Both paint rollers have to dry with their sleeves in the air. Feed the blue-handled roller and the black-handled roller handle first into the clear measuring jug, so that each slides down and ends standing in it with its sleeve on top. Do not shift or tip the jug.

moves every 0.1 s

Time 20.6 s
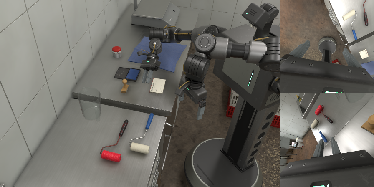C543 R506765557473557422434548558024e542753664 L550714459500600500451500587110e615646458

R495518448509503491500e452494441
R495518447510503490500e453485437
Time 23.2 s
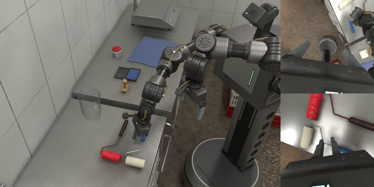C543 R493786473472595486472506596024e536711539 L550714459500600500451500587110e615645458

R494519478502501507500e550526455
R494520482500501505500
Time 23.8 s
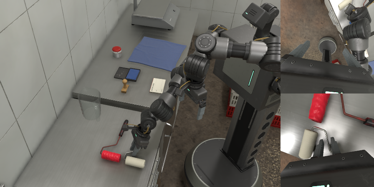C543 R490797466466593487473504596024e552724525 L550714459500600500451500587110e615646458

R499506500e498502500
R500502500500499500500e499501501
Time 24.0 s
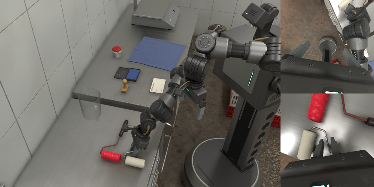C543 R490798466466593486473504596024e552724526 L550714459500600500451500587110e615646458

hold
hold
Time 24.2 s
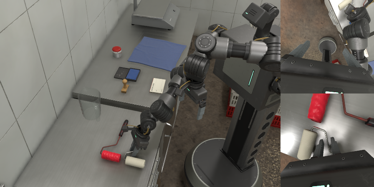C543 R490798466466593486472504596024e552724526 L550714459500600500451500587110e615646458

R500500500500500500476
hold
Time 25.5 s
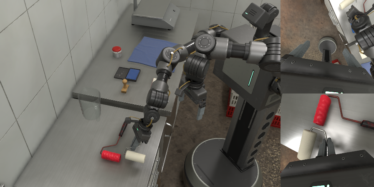C543 R489791467459587474473515595005e531712545 L550714459500600500451500587110e615645458

R503466510482501509500e464500553
R505468511482501510500e470510550
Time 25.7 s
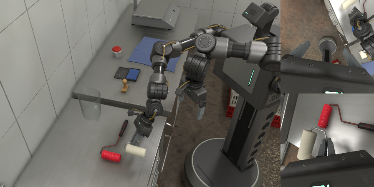C543 R490784469453581464472525593005e524712555 L550714459500600500451500587110e615646457

R505466512482501509500e474514546
R506463514483501509500e479517543
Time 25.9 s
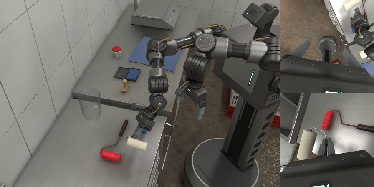C543 R491775471446570453471537588005e519714565 L550714459500600500451500587110e615646458

R503454514486501508500e485516536
R501446512489501506500e489512526
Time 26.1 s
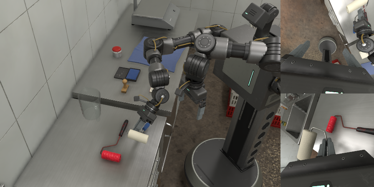C543 R492767474442562446469544584005e516717572 L550714459500600500451500587110e615646458

R495442511491501505500e492510520
R490443512491500505500e495508520
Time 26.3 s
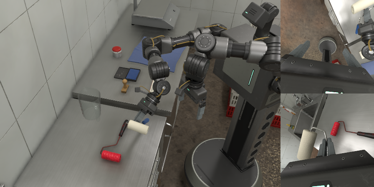C543 R491755477440556443468549581005e514719577 L550714459500600500451500587110e615645457

R482445514492500505500
R476448516492501504500
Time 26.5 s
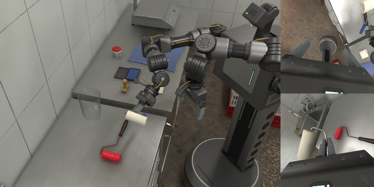C543 R488744479438550440466552578005e513719581 L550714459500600500451500587110e615646458

R468450518492501504500
R463455519492501504500
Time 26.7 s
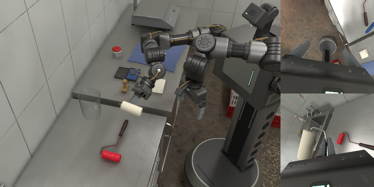C543 R482734483436545438465555576005e512716586 L550714459500600500451500587110e615646458

R458461520492500505500e495493534
R454466520492500505500e495495532
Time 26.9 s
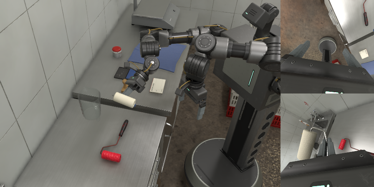C543 R474726487435540436464558573005e511715592 L550714459500600500451500587110e615646458

R451471522492500504500e496499530
R449474522492501504500e498501525
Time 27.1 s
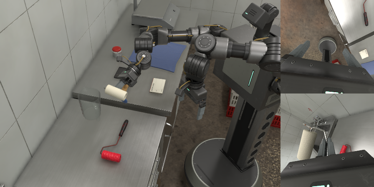C543 R465720491434535434462561570005e511714598 L550714459500600500451500587110e615646458

R448479523493501504500e499503521
R447483522493501504500e501503517
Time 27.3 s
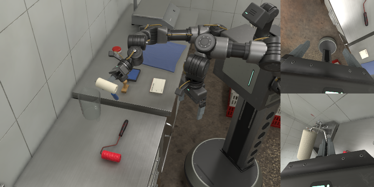C543 R454716495432530433461563567005e510714602 L550714459500600500451500587110e615646458

R446486523493500504500e499504513
R445489524492500504500e501505510
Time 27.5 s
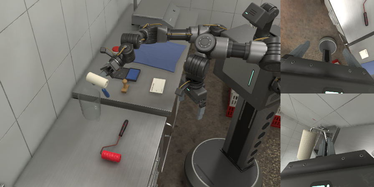C543 R447713498432526432460565565005e510715605 L550714459500600500451500587110e615646458

R448493525492500505500e500508507
R451497525492501505500e500508504
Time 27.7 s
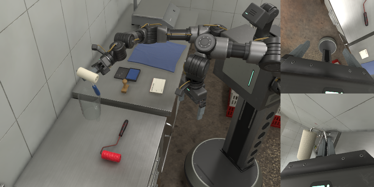C543 R433711505431519430458567560005e510716606 L550714459500600500451500587110e615646458

R461501524491501505500
R473504522491501505500
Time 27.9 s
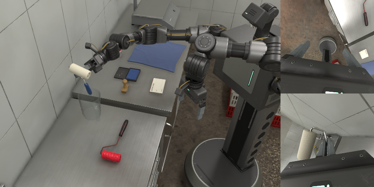C543 R425710509430513430456569557005e510718607 L550714459500600500451500587110e615645458

R486506515493501504500
R495502507
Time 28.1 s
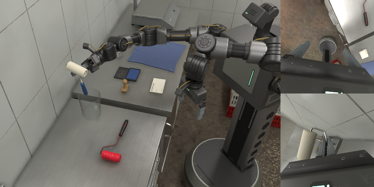C543 R422712513430508430454571554005e511721609 L550714459500600500451500587110e615646457

hold
hold
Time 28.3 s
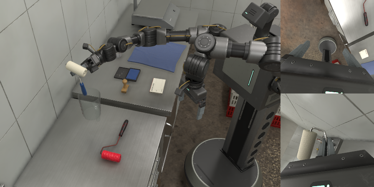C543 R421712514429506430454571553005e511722609 L550714459500600500451500587110e615646457

hold
hold
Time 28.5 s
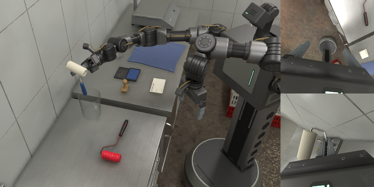C543 R421712513429506430454571553005e511722609 L550714459500600500451500587110e615646457

R500509503
R500519507
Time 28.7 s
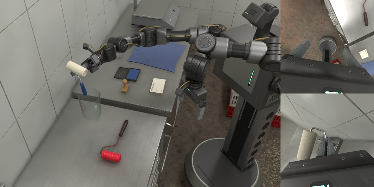C543 R421712514429506430454571553005e511722609 L550714459500600500451500587110e615646457

R500530511
R500535513
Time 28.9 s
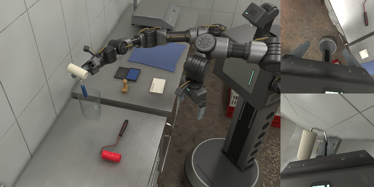C543 R421718516429506430454571553005e511726611 L550714459500600500451500587110e615646457

R501540514e504521515
R501542514501500500500e504519514
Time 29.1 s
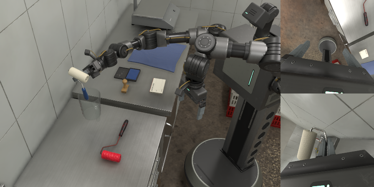C543 R421726518429506430454571553005e512730614 L550714459500600500451500587110e615646457

R501545510504500500500e504517509
R500546505507500500500e503515502
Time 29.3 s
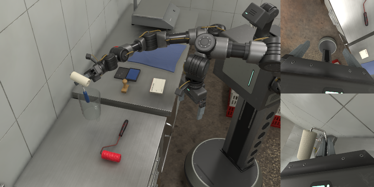C543 R421732520429507430454571553005e513734616 L550714459500600500451500587110e615646458

R500544499509501500500e502511496
R501540495510501500500
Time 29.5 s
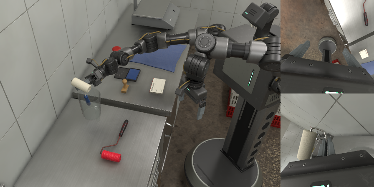C543 R421741521429510430454568557005e513736616 L550714459500600500451500587110e615646458

R501529495509501500500
R501522497507500500500
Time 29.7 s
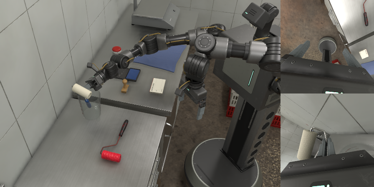C543 R421749520429515432454564562005e513737614 L550714459500600500451500587110e615646457

R500515498505500500500
R500512498504500500500
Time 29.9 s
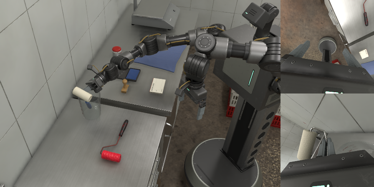C543 R421753519429518432454561565005e513738613 L550714459500600500451500587110e615646457

hold
R501503499
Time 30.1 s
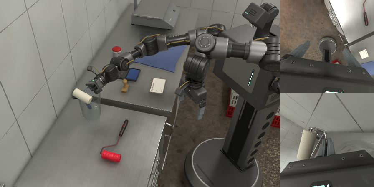C543 R421755519429519433454559566005e513738613 L550714459500600500451500587110e615646457

R501500500
hold
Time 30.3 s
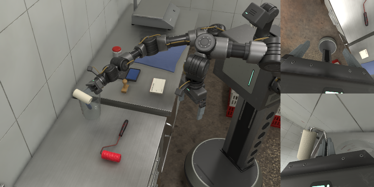C543 R421755519429520433454559566005e513738613 L550714459500600500451500587110e615646457

hold
hold
R500500500500500500515
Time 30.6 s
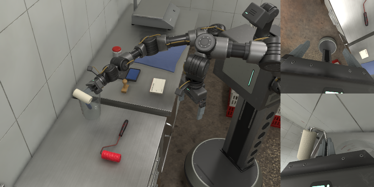C543 R421755519429520433454559566005e513738613 L550714459500600500451500587110e615646457

hold
hold
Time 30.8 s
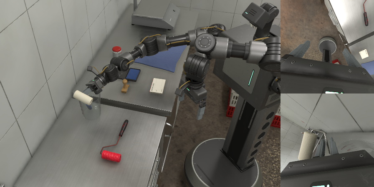C543 R421755519428520433454559566016e513738613 L550714459500600500451500587110e615646457

hold
R501499501
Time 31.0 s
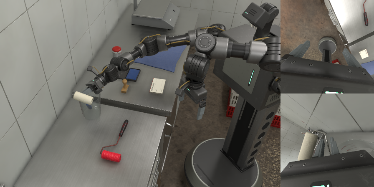C543 R421755519429520433454559566020e513738613 L550714459500600500451500587110e615646457

R507498506
R513496512
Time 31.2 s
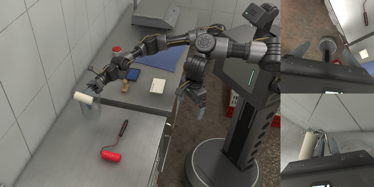C543 R423755520429520433454559566020e514738614 L550714459500600500451500587110e615646457

R520494520
R524491523500500500504
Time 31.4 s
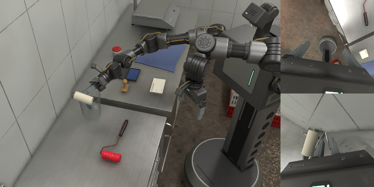C543 R427753524428520433454559566020e514739620 L550714459500600500451500587110e615646457

R525491524e507494538
R523491521
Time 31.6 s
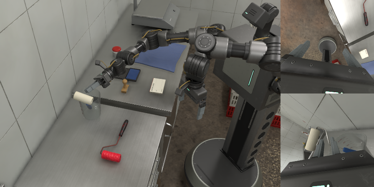C543 R432752529428520433454559566024e516738627 L550714459500600500451500587110e615646458

R515494513
R507497505
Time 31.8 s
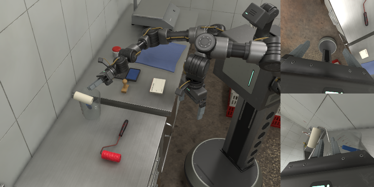C543 R434750531428520433454559566024e517737632 L550714459500600500451500587110e615646458

R501500500
hold
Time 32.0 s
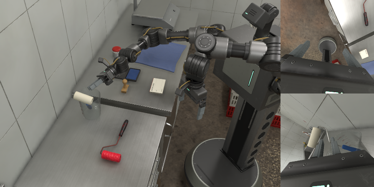C543 R434750531428520433454559566024e517737633 L550714459500600500451500587110e615646458

hold
hold
hold
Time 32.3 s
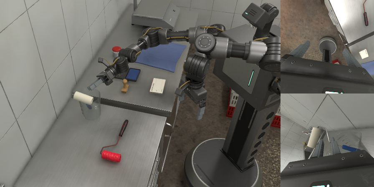C543 R434751531428520433454559566024e517737633 L550714459500600500451500587110e615646458

R508496501501500499500
R517494501503500499500
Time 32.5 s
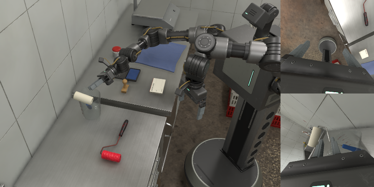C543 R435750531429520433455559567024e517736633 L550714459500600500451500587110e615646458

R522496494507501497500
R523503483512501495500
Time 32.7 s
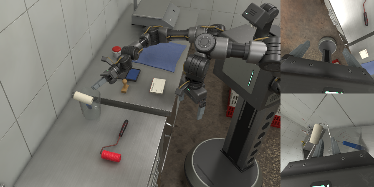C543 R441750530429526435457556570024e517735635 L550714460500600500451500587110e615646458

R523509470515501493500
R522515462517501493500e487485458
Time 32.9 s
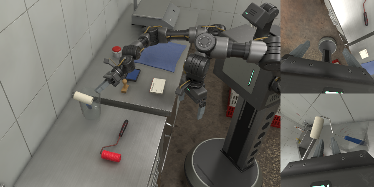C543 R445752524430536438459551576024e515733630 L550714459500600500451500587110e615646458

R521519456517502493500e487484446
R520521455517502492500
